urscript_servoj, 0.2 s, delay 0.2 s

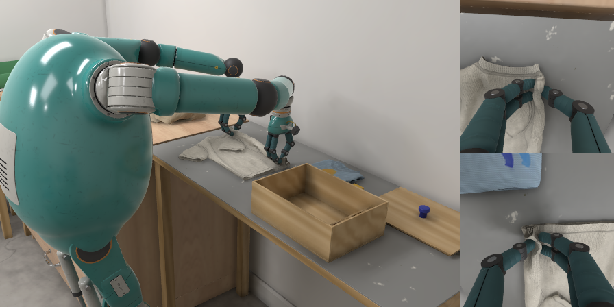R joints 82 28 -74 55 83 -80 -138, 576 -105 27, 1 -1 -100, -100 -1 -1, 5, tips 0 -12 143, 12 10 145, -12 11 145. L joints 81 34 -74 53 -95 79 35, 592 175 29, 1 0 -100, 100 1 1, 7, tips 0 13 143, 12 -10 145, -12 -12 145. Torso joints 487. Base. Camera -423 -1204 677, 54 74 -40, 81 -59 1
servoj([1.4320, 0.4899, -1.2947, 0.9518, 1.4481, -1.4024, -2.4064]) # right
rq_move(245) # right
set_thumb([0.000, -0.012, 0.143]) # right
set_index([0.012, 0.010, 0.145]) # right
set_middle([-0.012, 0.011, 0.145]) # right
servoj([1.4111, 0.5981, -1.2998, 0.9227, -1.6532, 1.3839, 0.6080]) # left
rq_move(241) # left
set_thumb([0.000, 0.013, 0.143]) # left
set_index([0.012, -0.010, 0.145]) # left
set_middle([-0.012, -0.012, 0.145]) # left
set_torso([0.487])
set_base([0.000, 0.000, 0.0000])

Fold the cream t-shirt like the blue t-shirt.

servoj([1.4361, 0.4715, -1.2928, 0.9079, 1.4486, -1.4000, -2.4318]) # right
rq_move(162) # right
set_thumb([0.000, -0.032, 0.145]) # right
set_index([0.012, 0.031, 0.146]) # right
set_middle([-0.012, 0.031, 0.146]) # right
servoj([1.4175, 0.5812, -1.2985, 0.8835, -1.6504, 1.3852, 0.5851]) # left
rq_move(167) # left
set_thumb([0.000, 0.031, 0.146]) # left
set_index([0.012, -0.030, 0.147]) # left
set_middle([-0.012, -0.030, 0.147]) # left
set_base([0.000, 0.000, -0.0001])
